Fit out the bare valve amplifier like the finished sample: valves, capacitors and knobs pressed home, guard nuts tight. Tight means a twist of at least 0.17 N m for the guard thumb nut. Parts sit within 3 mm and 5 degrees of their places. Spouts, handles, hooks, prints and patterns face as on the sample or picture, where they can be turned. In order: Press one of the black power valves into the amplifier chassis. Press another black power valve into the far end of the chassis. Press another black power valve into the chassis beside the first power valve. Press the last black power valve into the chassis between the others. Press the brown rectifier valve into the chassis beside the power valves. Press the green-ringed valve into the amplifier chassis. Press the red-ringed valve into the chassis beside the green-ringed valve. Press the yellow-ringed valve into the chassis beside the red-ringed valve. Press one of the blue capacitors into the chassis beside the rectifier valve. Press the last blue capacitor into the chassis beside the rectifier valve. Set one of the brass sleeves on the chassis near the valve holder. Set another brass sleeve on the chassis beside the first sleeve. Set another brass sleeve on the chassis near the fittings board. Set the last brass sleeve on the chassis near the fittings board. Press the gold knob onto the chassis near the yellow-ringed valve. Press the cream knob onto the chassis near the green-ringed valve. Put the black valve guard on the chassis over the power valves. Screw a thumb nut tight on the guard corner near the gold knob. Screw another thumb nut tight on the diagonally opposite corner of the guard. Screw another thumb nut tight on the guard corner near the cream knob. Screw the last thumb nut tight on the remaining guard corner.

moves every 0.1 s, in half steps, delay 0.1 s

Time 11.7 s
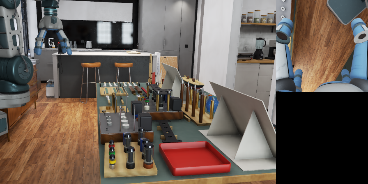C513 R398518555500600500405500530161t500407658i593500658m500593658r407500658e379467486

B527502572
B525502566
B522502559
B518501550
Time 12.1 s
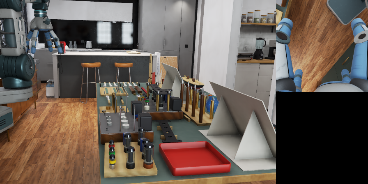C513 R377518577500600500400500509161t500407658i593500658m500593658r407500658e375467506

B514501538
B510501526
B506501514
R502498499 B503501502
